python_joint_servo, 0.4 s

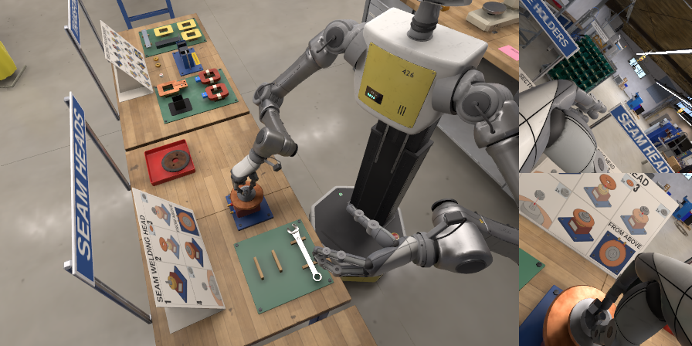R joints 24 37 -46 120 7 -97 77, 573 -217 132, 0 -1 -100, 93 -36 0, 12, tips 15 30 134, 16 71 135, 7 47 80, -10 43 72. L joints 27 62 -11 123 70 -31 99, 647 225 534, 16 -99 -4, -98 -17 6, 104, tips 9 10 133, 25 -112 135, 7 -113 135, -11 -113 131. Torso joints 858. Base. Camera 927 370 1121, -35 -49 -80, -75 65 -7
right.servo_j([0.426, 0.653, -0.801, 2.089, 0.130, -1.692, 1.338])
right.gripper.move(0.012)
right.move_thumb(0.015, 0.030, 0.134)
right.move_index(0.016, 0.071, 0.135)
right.move_middle(0.007, 0.047, 0.080)
right.move_ring(-0.010, 0.043, 0.072)
left.servo_j([0.479, 1.081, -0.185, 2.154, 1.230, -0.540, 1.725])
left.gripper.move(0.104)
left.move_thumb(0.009, 0.010, 0.133)
left.move_index(0.025, -0.112, 0.135)
left.move_middle(0.007, -0.113, 0.135)
left.move_ring(-0.011, -0.113, 0.131)
torso.move(0.858)
base.move(0.000, 0.000, 0.000)

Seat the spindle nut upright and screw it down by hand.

right.servo_j([0.426, 0.653, -0.799, 2.098, 0.131, -1.702, 1.338])
right.gripper.move(0.013)
right.move_thumb(0.016, 0.031, 0.134)
right.move_middle(0.007, 0.047, 0.081)
